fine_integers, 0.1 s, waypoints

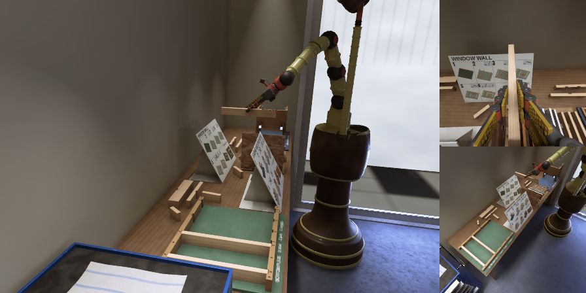R 474 583 1160, 71 19 -68, 26 -96 1, 18. Base. Camera -235 2312 1506, 44 -85 -30, -88 -47 2
47373,58330,115971,-27640,-3780,-12140,1818,0,0,0

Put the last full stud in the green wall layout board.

47370,58309,116002,-27607,-3831,-12145,837,-1809,5127,-1
